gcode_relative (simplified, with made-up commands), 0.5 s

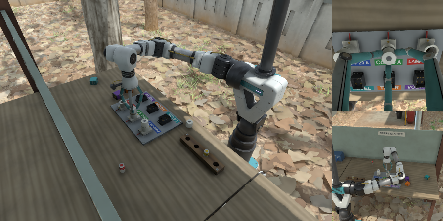R 541 -369 84, 0 -1 -100, -53 -85 1, 29, tips 0 -18 199, 20 12 199, -17 12 199. Base. Camera 897 378 775, -46 -60 -65, -80 60 1

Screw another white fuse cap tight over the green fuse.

G91 G1 X1.7 Y-1.1 Z0.5 A0.0 B0.0 C-56.2 S14.4
M100 (thumb) 0.0 0.9 -0.9
M100 (index) 0.2 0.9 -1.0
M100 (middle) 0.3 -0.4 -0.1
